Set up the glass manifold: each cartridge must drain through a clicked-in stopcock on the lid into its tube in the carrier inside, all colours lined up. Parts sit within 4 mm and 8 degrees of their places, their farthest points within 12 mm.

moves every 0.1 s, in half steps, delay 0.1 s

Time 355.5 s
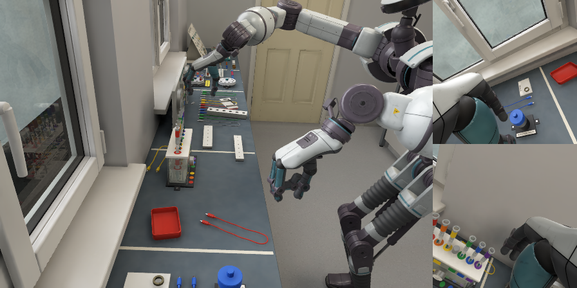C528 R495614575496600502400496503072t521512654i534605655m509604655e588550669 L548616410500600500596500527015t522466653i523417655m509446593e683569380

R587504525498496494500t500489500i500510500m500511500
R571502521t500489500i500510500m500510500
R557500516498498496500t500489500i500509500m500510500
R540502510t500490499m500511500
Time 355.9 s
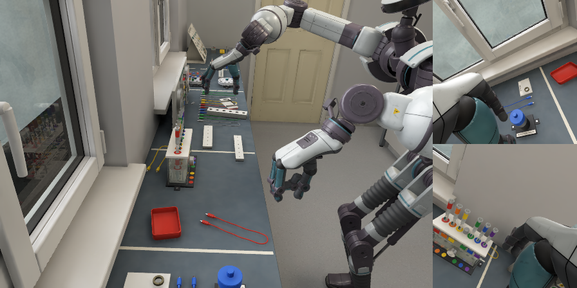C528 R513613580498600501400498501101t521497654i534619655m509619655e597549681 L548616410500600500596500527015t522466653i523417655m509446593e683569380

R526502507500498496500t501493498i499506499m500509500
R512502504i500506499
Rt500499500
hold
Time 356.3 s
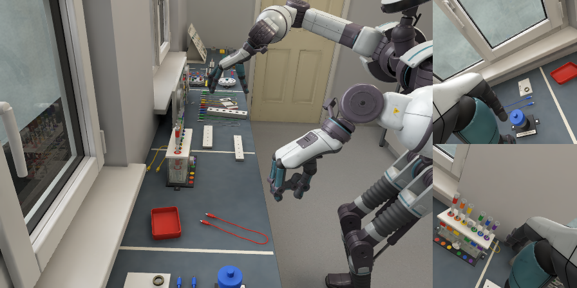C528 R519614582499600500400499499119t522486652i534629654m509630655e600550685 L548616410500600500596500527015t522466653i523417655m509446593e683569380

hold
hold
hold
hold
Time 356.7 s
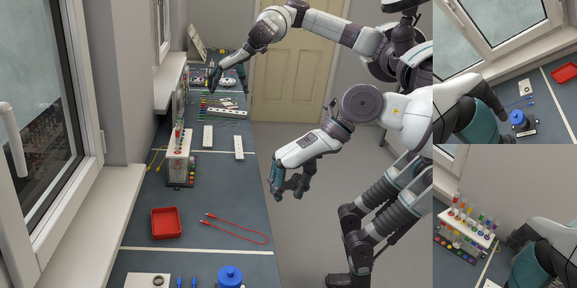C528 R519614582500600500400500499119t521487652i534628654m509630655e600550685 L548616410500600500596500527015t522466653i523417655m509446593e683569380

hold
hold
hold
hold
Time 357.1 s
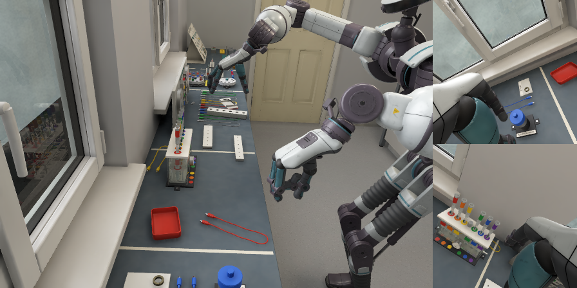C528 R519614582500600500400500499119t521486652i534628654m509630655e600550685 L548616410500600500596500527015t522466653i523417655m509446593e683569380

hold
hold
hold
hold
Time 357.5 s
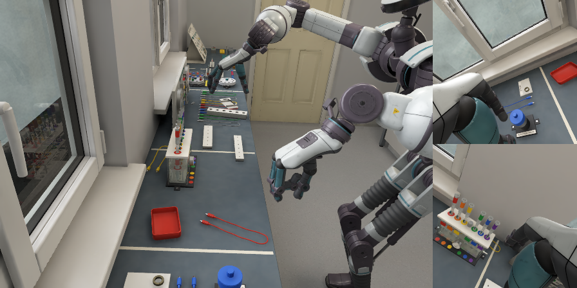C528 R519614582500600500400500499119t521486652i534628654m509630655e600550685 L548616410500600500596500527015t522466653i523417655m509446593e683569380

done
